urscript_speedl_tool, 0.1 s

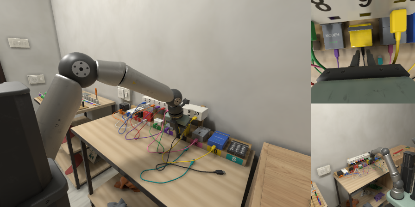R 132 370 645, 24 93 29, 76 0 -65, 20. Base. Camera 423, 1 31 95, 100 -2 0

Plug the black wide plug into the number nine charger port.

speedl(in_tool([-0.006, -0.001, -0.069, 0.00, 0.00, 0.00]), a=5)
rq_move(209)
set_base([0.000, 0.000, 0.00])
